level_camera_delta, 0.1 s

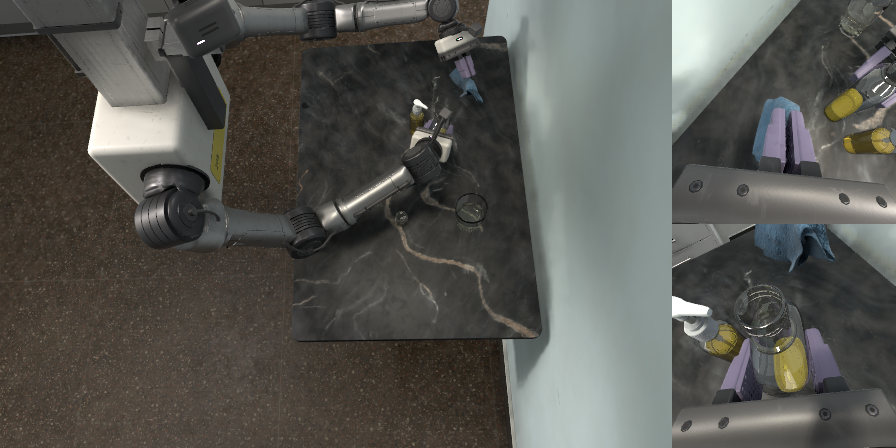R 114 1372 822, 32 50 80, 93 0 -36, 43. L 193 1325 963, 33 59 -74, -91 0 -42, 4. Base. Camera 1464, -10 92 38, 99 11 0

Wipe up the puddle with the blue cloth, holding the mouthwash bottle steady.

R500500500500500500496 L531520459500498499496 B500500500
